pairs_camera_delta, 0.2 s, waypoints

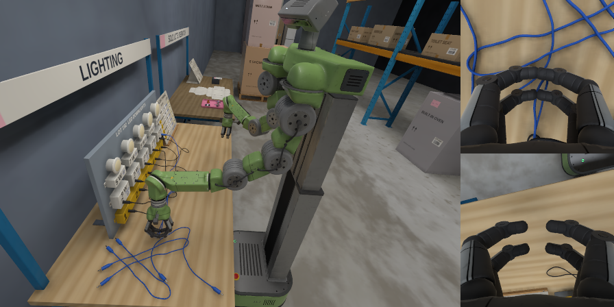R -30 -118 1518, -10 84 53, -17 51 -84, 22, tips 18 -19 131, 18 19 131, -18 19 131, -18 -20 131. L -303 351 927, -6 95 29, -99 -2 -14, 0, tips 18 5 131, 18 -5 132, -18 -7 132, -18 6 132. Base. Camera 1636, 10 -84 -54

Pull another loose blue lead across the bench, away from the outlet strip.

R: position x=+0 y=+0 z=+0 rotation rx=+0.1 ry=+0.0 rz=+0.0 grip=-1 thumb thumb_x=+0 thumb_y=+0 thumb_z=+0 index index_x=+0 index_y=+0 index_z=+0 middle middle_x=+0 middle_y=+1 middle_z=+0 ring ring_x=+0 ring_y=+0 ring_z=+0 | L: position x=+14 y=+7 z=-21 rotation rx=+0.3 ry=-2.9 rz=-1.9 thumb thumb_x=+0 thumb_y=-16 thumb_z=-12 index index_x=+0 index_y=+24 index_z=-20 middle middle_x=+0 middle_y=+25 middle_z=-20 ring ring_x=+0 ring_y=-25 ring_z=-20 | base forward=+0 left=+0 turn_left=+0.0
